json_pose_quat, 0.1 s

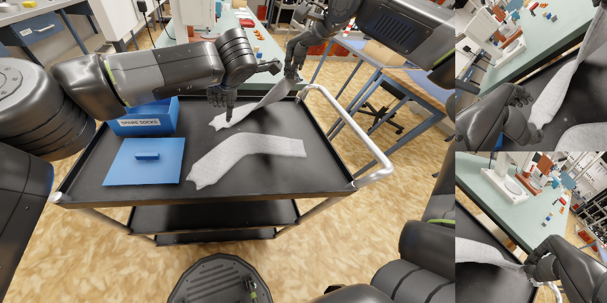R 642 -386 1000, 0 0 -100, 100 -2 0, 0, tips 16 40 125, 21 50 126, 6 51 126, -12 47 122, -28 49 109. L 580 -145 920, 1 0 -100, -100 2 -1, 63, tips 15 -8 124, 21 -86 126, 4 -86 126, -13 -86 122, -28 -88 109. Base. Head -16 40. Camera 177 -26 1228, 59 -20 -78, -26 -96 5
{"right": {"position": [0.642, -0.386, 1.000], "rotation": [0.001, -0.713, -0.701, 0.000], "gripper": 0.000, "thumb": [0.016, 0.040, 0.125], "index": [0.021, 0.050, 0.126], "middle": [0.006, 0.051, 0.126], "ring": [-0.012, 0.047, 0.122], "little": [-0.028, 0.049, 0.109]}, "left": {"position": [0.580, -0.145, 0.920], "rotation": [0.002, -0.701, 0.713, -0.002], "gripper": 0.063, "thumb": [0.015, -0.008, 0.124], "index": [0.021, -0.086, 0.126], "middle": [0.004, -0.086, 0.126], "ring": [-0.013, -0.086, 0.122], "little": [-0.028, -0.088, 0.109]}, "base": [0.000, 0.000, 0.000], "head": [-0.273, 0.697]}

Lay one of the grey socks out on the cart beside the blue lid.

{"right": {"position": [0.642, -0.386, 0.999], "thumb": [0.021, 0.084, 0.097], "index": [0.018, 0.024, 0.112], "middle": [0.005, 0.038, 0.118], "ring": [-0.012, 0.046, 0.122], "little": [-0.028, 0.050, 0.109]}, "left": {"position": [0.580, -0.145, 0.911], "gripper": 0.053, "thumb": [0.015, -0.014, 0.125], "index": [0.021, -0.082, 0.126], "middle": [0.004, -0.081, 0.126], "ring": [-0.013, -0.081, 0.122], "little": [-0.028, -0.082, 0.109]}}
